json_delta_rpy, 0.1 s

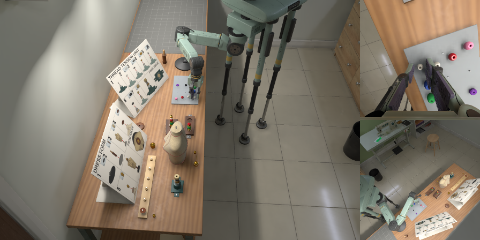R 642 53 31, 6 3 -100, 46 -89 0, 27. Base. Camera 1595 1052 1360, -42 -51 -75, -76 66 -2

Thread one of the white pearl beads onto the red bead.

{"arm": {"position": {"x": -0.1, "y": 0.0, "z": -0.5}}}
